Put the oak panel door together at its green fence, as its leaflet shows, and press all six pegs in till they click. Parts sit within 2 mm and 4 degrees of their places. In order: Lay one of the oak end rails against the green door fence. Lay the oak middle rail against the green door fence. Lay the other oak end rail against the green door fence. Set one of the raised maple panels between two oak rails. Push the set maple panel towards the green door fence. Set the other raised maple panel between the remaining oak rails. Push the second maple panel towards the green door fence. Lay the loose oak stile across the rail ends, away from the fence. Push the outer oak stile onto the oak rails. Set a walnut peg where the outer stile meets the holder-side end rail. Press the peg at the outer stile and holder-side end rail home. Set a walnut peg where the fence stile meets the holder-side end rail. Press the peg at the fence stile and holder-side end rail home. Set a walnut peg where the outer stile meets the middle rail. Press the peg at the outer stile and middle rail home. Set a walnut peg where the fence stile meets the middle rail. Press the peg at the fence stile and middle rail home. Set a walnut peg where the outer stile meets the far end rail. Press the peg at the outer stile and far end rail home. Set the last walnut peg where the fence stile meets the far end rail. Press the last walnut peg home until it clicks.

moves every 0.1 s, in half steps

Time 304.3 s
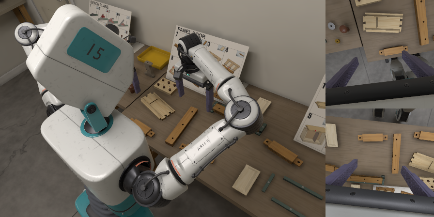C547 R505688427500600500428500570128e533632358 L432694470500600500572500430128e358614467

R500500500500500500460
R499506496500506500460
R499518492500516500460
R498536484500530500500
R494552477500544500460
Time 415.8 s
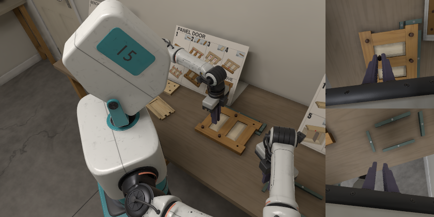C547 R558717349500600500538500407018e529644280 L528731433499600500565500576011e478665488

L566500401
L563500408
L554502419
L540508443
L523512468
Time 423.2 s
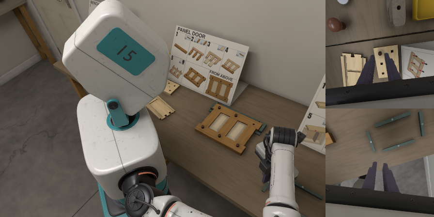C547 R558717349500600500538500407018e529644280 L459733521501600499566500575028e386663500

hold
hold
L502520500
L502540500502502502500
L502546500
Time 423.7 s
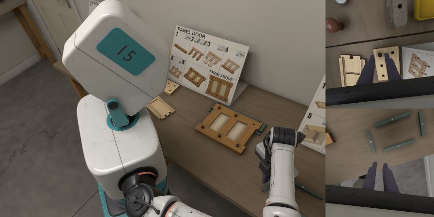C547 R557717349500600500538500407018e529644280 L459736521500600500566500575028e387663500

L502540500
L500524500
hold
hold
L500500500500500500472
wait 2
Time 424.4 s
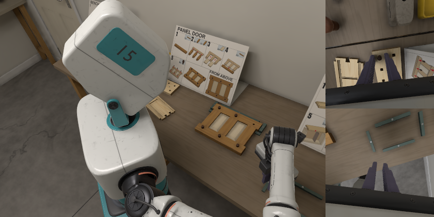C547 R558717349500600500538500407018e529644280 L459743521499600500566500575028e388663501

hold
hold
hold
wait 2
L500484500
L500466500
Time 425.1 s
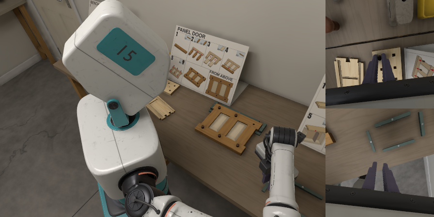C547 R558717349500600500538500407018e529644280 L459742521500600500566500575011e388663501

L503452495
L511448490
L531462475
L553480460
L573492445
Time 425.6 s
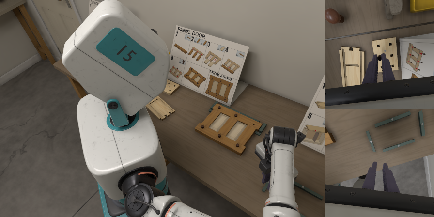C547 R557716349500600500538500407018e529644280 L466731516500600501566500575011e392663503

L585500433
L590500428
L592500427
L592500427e598502518
L592500429e603498511
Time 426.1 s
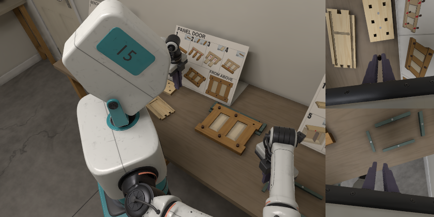C547 R558716349500600500538500407018e529644280 L490731496499600501566500575011e417664509

L592500429e606498502
L592500427e606498494
L592500427e607500484
L592500427
L590500428
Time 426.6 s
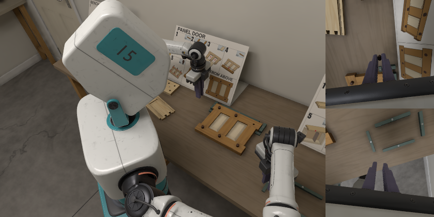C547 R557717349500600500538500407018e529644280 L515731476499600500566501575011e448664506

L590500430
L592500429
L592500427
L592500427
L590500430
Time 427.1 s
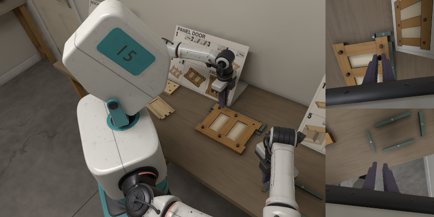C547 R558717349500600500538500407018e529644280 L541731456498600500566501575011e475665491

L590500430
L591500432
L585502436
L576502444
L555508461
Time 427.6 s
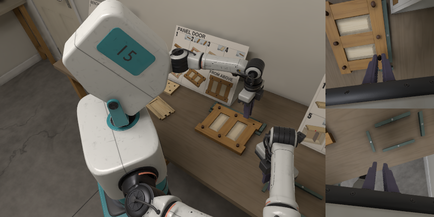C547 R558717349500600500538500407018e529644280 L564731437498600500566501575011e495665464

L533512479
L515510494
L504504499
hold
hold
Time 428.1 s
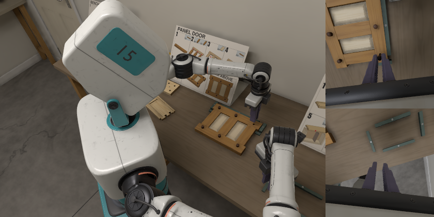C547 R558717349500600500538500407018e529644280 L568733434500600500566500575011e497665458

L502508500
L504516499
L504518499
L504516499
L502516500
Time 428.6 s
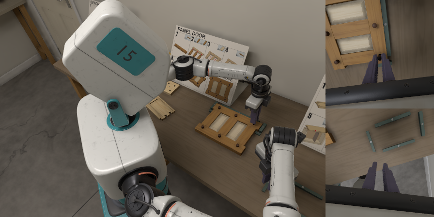C547 R558717349500600500538500407018e529644280 L569737434499600500566500575011e498667456

L500516500
L500514500
L500512500
hold
L500506500
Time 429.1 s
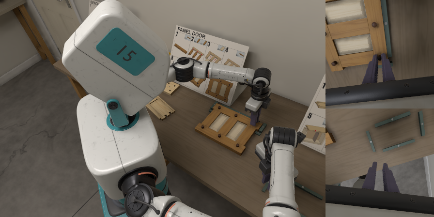C547 R557716349500600500538500407018e529644280 L569739434500600500566500575011e498669456

hold
hold
L500504502500500500511
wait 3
L500504500
hold
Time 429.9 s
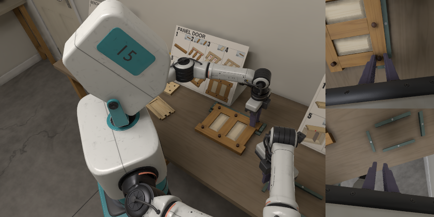C547 R558717349500600500538500407018e529644280 L569740434499600500566500575022e498669456

L500494500
L500484500
L500476500
L500474500
L500482500
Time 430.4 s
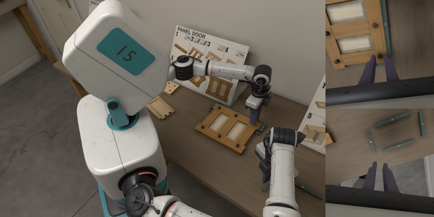C547 R558716349500600500538500407018e529644280 L569735434500600500566500575022e497667457

L500492500
hold
hold
L500500502500500500478
hold
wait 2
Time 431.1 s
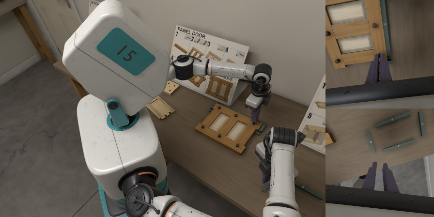C547 R558717349500600500538500407018e529644280 L569735434500600500566500575000e497666457

hold
hold
L500506500
L500520500
L500530500
L500530498
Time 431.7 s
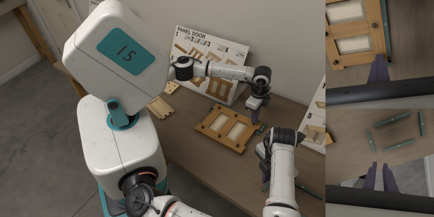C547 R557716349500600500538500407018e529644280 L569738434500600500566500575000e497668457

L498528498
hold
L498518500
hold
hold
L498502500
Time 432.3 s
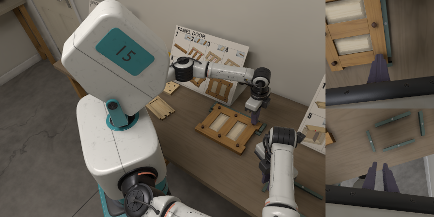C547 R557716349500600500538500407018e529644280 L569739434500600500566500575000e497669457

L494488503500500502540
L478476513500500500540
L458468527500500500540
L434470542498500500540
L417474553498500500540
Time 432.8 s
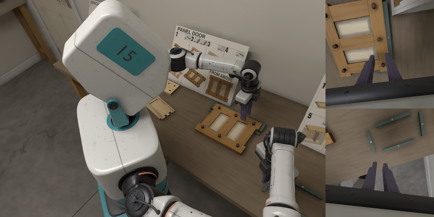C547 R558717349500600500538500407018e529644280 L558733441500600500566499575041e491666470

L406474559500500500540
L402472559500500502540
L402472559498500502531
L400472562
L400472562e410484562
